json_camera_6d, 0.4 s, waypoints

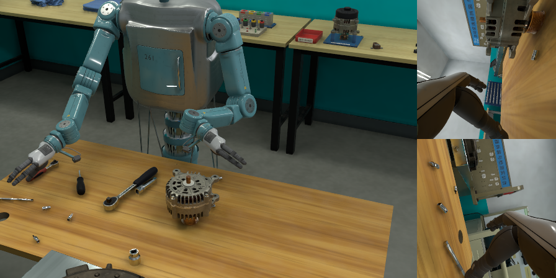R -604 131 1587, -66 75 3, -4 0 -100, 96, tips 15 -12 123, 21 106 124, 4 106 125. L 93 78 1614, 76 64 13, -14 -3 99, 96, tips 15 12 123, 21 -106 124, 4 -106 125. Base. Camera 958, -1 -87 -48
{"right": {"position": [-0.604, 0.131, 1.587], "rotation": [0.752, 0.659, -0.034, -0.044, -0.001, -0.999], "gripper": 0.096, "thumb": [0.015, -0.012, 0.123], "index": [0.021, 0.106, 0.124], "middle": [0.004, 0.106, 0.125]}, "left": {"position": [0.093, 0.078, 1.614], "rotation": [-0.633, 0.771, -0.070, -0.142, -0.026, 0.990], "gripper": 0.096, "thumb": [0.015, 0.012, 0.123], "index": [0.021, -0.106, 0.124], "middle": [0.004, -0.106, 0.125]}, "base": [0.000, 0.000, 0.000]}

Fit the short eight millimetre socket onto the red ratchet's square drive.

{"right": {"position": [-0.604, 0.134, 1.586], "rotation": [0.753, 0.658, -0.033, -0.041, -0.003, -0.999], "gripper": 0.096, "thumb": [0.015, -0.012, 0.123], "index": [0.021, 0.106, 0.124], "middle": [0.004, 0.106, 0.125]}, "left": {"position": [0.113, 0.124, 1.588], "rotation": [-0.578, 0.809, -0.112, -0.151, 0.029, 0.988], "gripper": 0.096, "thumb": [0.015, 0.012, 0.123], "index": [0.021, -0.106, 0.124], "middle": [0.004, -0.106, 0.125]}, "base": [0.000, 0.000, 0.000]}
